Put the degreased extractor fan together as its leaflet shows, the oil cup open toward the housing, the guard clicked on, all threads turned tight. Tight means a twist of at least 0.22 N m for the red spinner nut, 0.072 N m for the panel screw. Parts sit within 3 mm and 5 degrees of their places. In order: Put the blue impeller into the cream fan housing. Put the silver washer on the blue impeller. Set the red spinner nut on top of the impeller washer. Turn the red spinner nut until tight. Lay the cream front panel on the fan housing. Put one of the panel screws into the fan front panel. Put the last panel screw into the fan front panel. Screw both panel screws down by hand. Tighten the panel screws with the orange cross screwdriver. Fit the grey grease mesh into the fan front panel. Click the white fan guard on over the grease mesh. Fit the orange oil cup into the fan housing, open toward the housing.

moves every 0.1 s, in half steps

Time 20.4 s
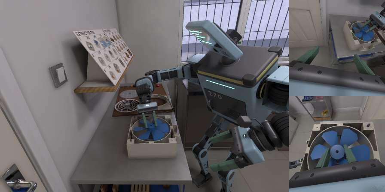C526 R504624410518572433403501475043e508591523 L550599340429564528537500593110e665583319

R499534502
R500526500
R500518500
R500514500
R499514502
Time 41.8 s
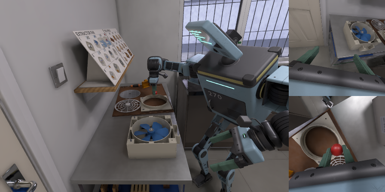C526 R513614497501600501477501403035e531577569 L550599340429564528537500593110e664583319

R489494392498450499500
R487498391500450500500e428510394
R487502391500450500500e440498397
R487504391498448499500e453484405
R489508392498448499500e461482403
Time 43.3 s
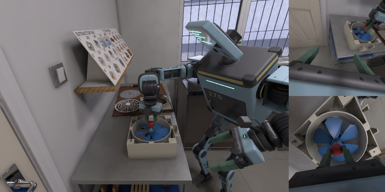C526 R504622412500600501591500459035e509576489 L550599340429564528537500593110e665583319

hold
R499500504
hold
hold
R498506499500494500500
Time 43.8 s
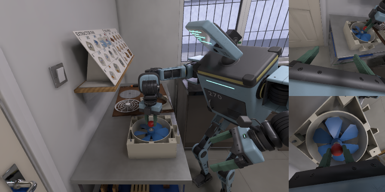C526 R504622413500600500591500459035e509577489 L550599340429564528537500593110e665583319

R498512499501488498500
R498514499499486498500
R498514499498488499500
R498516499
R500518500500498500500
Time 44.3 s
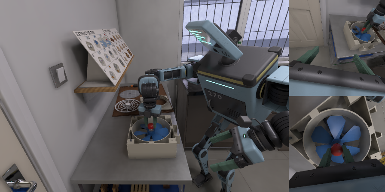C526 R503626412501600500595499468035e509578489 L550599340429564528537500593110e665583319

R500512500
R498504499
R498502499
R501502498
hold
R502504501
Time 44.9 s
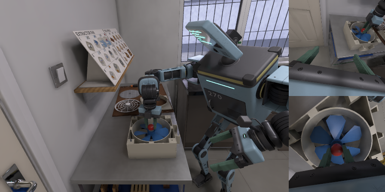C526 R503627412501600500595499469035e509579489 L550599340429564528537500593110e665583319

R501502502
R497502503
R498508501
R498512499
R498510499
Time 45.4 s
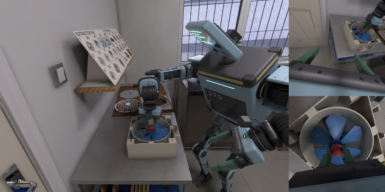C526 R503628412501600500595499469035e509580489 L551599340429564528537500593110e665583319

hold
hold
R498508499502544501500
R498508499502590501500
R498506499500608500500
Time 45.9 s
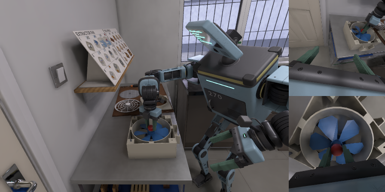C526 R503628412501600500574499433035e509580489 L551599340429564528537500593110e665583319

R498506499500610500500
R498506499502610501500
R498506499502610501500
R498506499500610500500
R498506499501610498500
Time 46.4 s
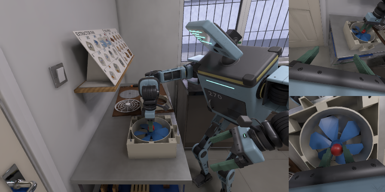C526 R503628412501600500482500402035e509582489 L551599340429564528537500593110e665583319

R498506499502610499500
R498506499502610501500e501500498
R498506499502610501500
R498506499502610501500
R498506499502612501500
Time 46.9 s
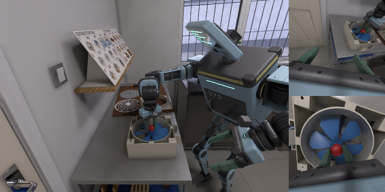C526 R503628412501600500407501464035e509582489 L551599340429564528537500593110e665583319

R498506499502612499500
R498506499501610498500
R498504499500610500500
R498504499501610498500
R498504499501610498500
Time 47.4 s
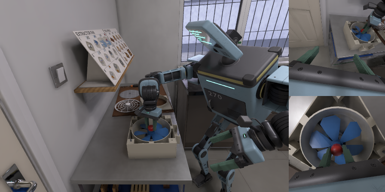C526 R503628412501600500415501552035e509584489 L551599340429564528537500593110e665583319

R498504499500610500500
R498504499500610500500
R498504501501610498500
R498504501501610498500
R498504501500610500500
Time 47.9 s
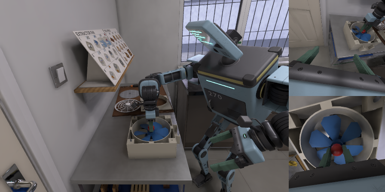C526 R503629412501600500509500600035e509586489 L551599340429564528537500593110e665583319

R498504499502610501500
R500504500502610499500
R499504502500604500500
R499504502500566500500e499500502
hold
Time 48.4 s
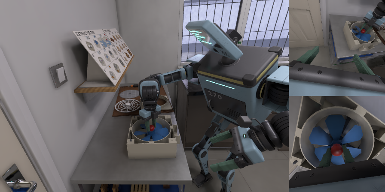C526 R503629412501600500576500564035e510588488 L550599340429564528537500593110e665583319

hold
R498504501502502499500
hold
hold
R499504502500500500510
R499504502500500500509
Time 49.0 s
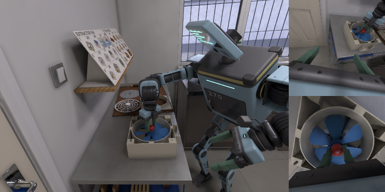C526 R503629412501600500578500563035e510588488 L551599340429564528537500593110e665582319

hold
hold
hold
hold
hold
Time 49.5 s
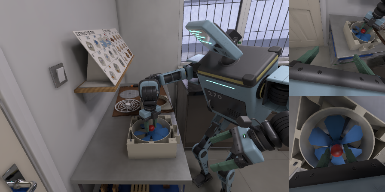C526 R503629413501600500578499563044e510588489 L550599340429564528537500593110e665582319

hold
R500498500500492500500
R500498500500456500500
R500500500500416500500
R500500500500396500500
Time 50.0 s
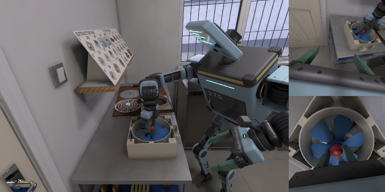C526 R503629413501600500545499589044e510587489 L550599340429564528537500593110e665582319

R501500498500390500500
R498500499500390500500
R500500500498392499500
R500498500498392499500
R500500500500390500500
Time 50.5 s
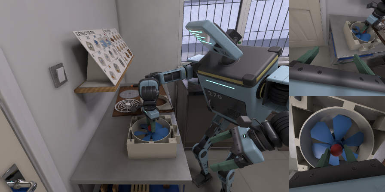C526 R503629413501600500448501585044e509585489 L550599340429564528537500593110e665582319

R500500500500392500500
R501500498498392499500
R500498500498392499500
R500500500500390500500
R500500500500390500500
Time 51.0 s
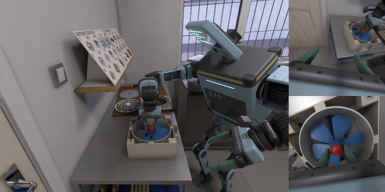C526 R503629412501600500400501500044e509583489 L550599340429564528537500593110e665582319

R500500500500392500500
R500500500498392499500
R500500500498392499500
R500500500500392500500
R500500500500392500500
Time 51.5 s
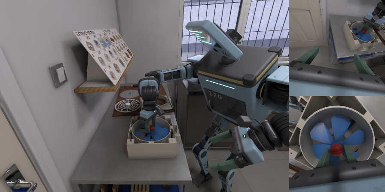C526 R503629412501600500447501415044e509582489 L550599340429564528537500593110e665582319

R501500498498390499500
R500498500498390499500
R500498500500392500500
R500500500500392500500
R500500500500392500500
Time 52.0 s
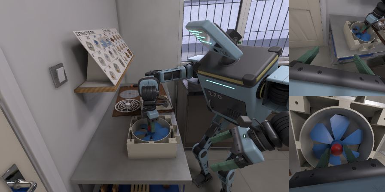C526 R503629412502600500544500410044e509581489 L550599340429564528537500593110e665582319

R500500500500392500500
R500500500500390500500
R500500500498398499500
R500500500498436499500
hold
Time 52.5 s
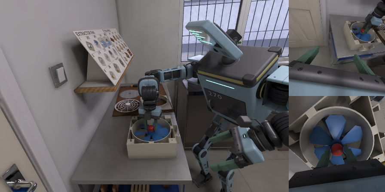C526 R503629412502600500595498469044e509580489 L550599340429564528537500593110e665582319

hold
hold
R500500500500500500486
hold
hold
hold
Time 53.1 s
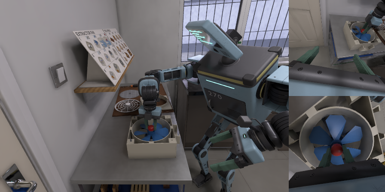C526 R503629412502600500595498469035e509580489 L550599340429564528537500593110e665582319

R500500500500524500500
R500500500502568501500
R500500500502598501500
R500500500500608500500
R500500500502608501500
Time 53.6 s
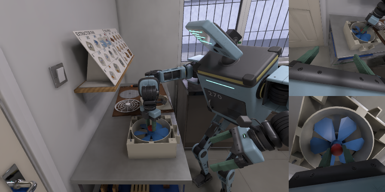C526 R503629412502600500566499425035e509581489 L550599340429564528537500593110e665582319

R500500500502608501500
R500500500502608501500
R500500500502610501500e500496500
R500500500502610501500
R500500500502608501500
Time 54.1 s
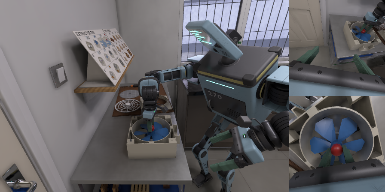C526 R503629412501600500461500408035e509581489 L550599340429564528537500593110e665583319

R500500500502608501500
R500500500502608499500
R500500500502610499500
R500500500501610498500
R500500500501608498500
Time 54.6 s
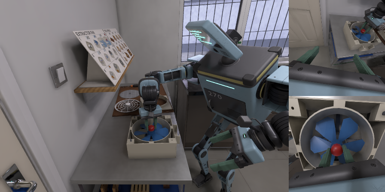C526 R503629412501600500401501484035e509583489 L550599340429564528537500593110e665583319

R500500500501608498500
R500500500501610498500
R500500500501610498500
R500500500501608498500
R498500499501608498500
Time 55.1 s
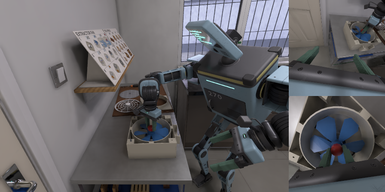C526 R503629412501600500434500575035e509585489 L550599340429564528537500593110e665583319

R498500499501610498500
R498500499500610500500
R498500499500608500500
R498500499500608500500
R498500501500610500500
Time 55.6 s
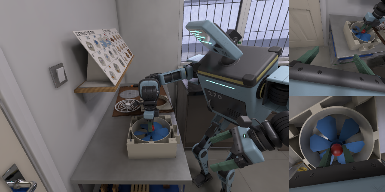C526 R503629412501600500520500598035e510587488 L550599340429564528537500593110e665583319

R498500501500610500500
R498500501502584501500
R500500500500540500500
R500500500500512500500
hold
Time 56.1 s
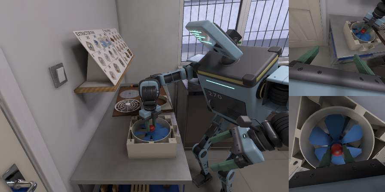C526 R503629412501600500578499563035e510588488 L550599340429564528537500593110e665583319

hold
R498500501500500500510
R498500501500500500509
R500500500
hold
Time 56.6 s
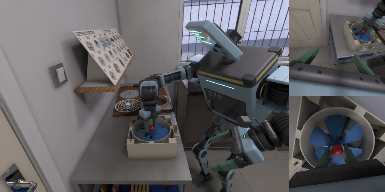C526 R503629412501600500578499562044e510588488 L550599340429564528537500593110e665583319

R500500500500474500500
R500500500500432500500
R500500500500402500500
R500500500500392500500
R500500500500392500500
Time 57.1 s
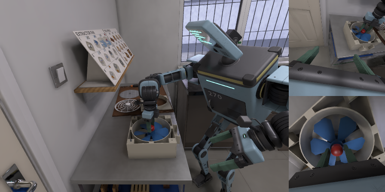C526 R503629412501600500526499597044e510587488 L550599340429564528537500593110e665583319

R500500500500392500500
R500500500498392499500
R500500500498392499500
R500500500500390500500
R500500500500390500500
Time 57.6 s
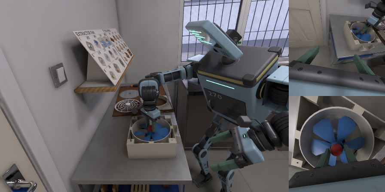C526 R503629412501600500431501573044e509585489 L550599340429564528537500593110e665583319

R500500500498392499500
R500500500498392499500
R500500500500390500500
R500500500500392500500
R501500498498392499500
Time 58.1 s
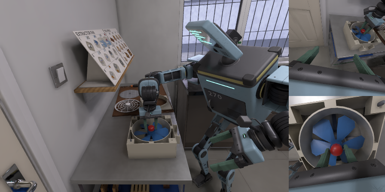C526 R503629412501600500402501480044e509583489 L550599340429564528537500593110e665583319

R500500500498392499500
R500500500500390500500
R500500500500390500500
R500500500500392500500
R500500500498392499500
